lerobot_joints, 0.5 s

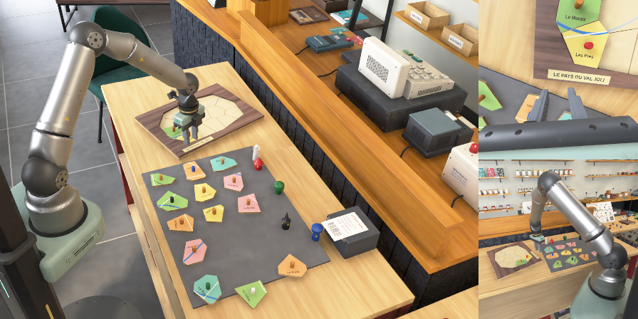R joints -11 40 -31 101 27 46 65, 554 -110 78, 0 0 -100, 99 -15 0, 30. Torso joints 505. Base. Camera -535 -923 1134, 66 37 -65, 50 -87 1
{"j1.pos": -10.8, "j2.pos": 39.7, "j3.pos": -30.8, "j4.pos": 101.5, "j5.pos": 27.0, "j6.pos": 46.0, "j7.pos": 65.2, "grip.pos": 28, "t1.pos": 504.5, "forward.pos": 0.0, "left.pos": 0.0, "turn_left.pos": 0.0}

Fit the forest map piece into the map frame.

{"j1.pos": 2.5, "j2.pos": 37.6, "j3.pos": -31.0, "j4.pos": 105.1, "j5.pos": 26.5, "j6.pos": 44.5, "j7.pos": 51.1, "grip.pos": 28, "t1.pos": 504.5, "forward.pos": -0.1, "left.pos": -0.1, "turn_left.pos": 0.0}
